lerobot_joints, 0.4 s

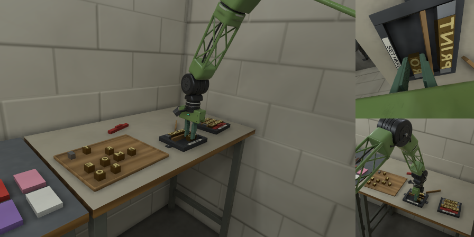R joints 13 60 92 0 28 -102, 918 -195 20, 0 0 -100, 100 -1 0, 24. Torso joints 816. Base. Camera 370 531 395, 62 -72 -30, -74 -67 8
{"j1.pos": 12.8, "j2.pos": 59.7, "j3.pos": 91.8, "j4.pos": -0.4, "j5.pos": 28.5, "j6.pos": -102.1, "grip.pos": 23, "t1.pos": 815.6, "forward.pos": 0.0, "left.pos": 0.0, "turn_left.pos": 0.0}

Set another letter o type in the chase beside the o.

{"j1.pos": 12.8, "j2.pos": 59.5, "j3.pos": 91.8, "j4.pos": -0.5, "j5.pos": 28.6, "j6.pos": -102.0, "grip.pos": 38, "t1.pos": 815.8, "forward.pos": 0.1, "left.pos": 0.1, "turn_left.pos": 0.0}
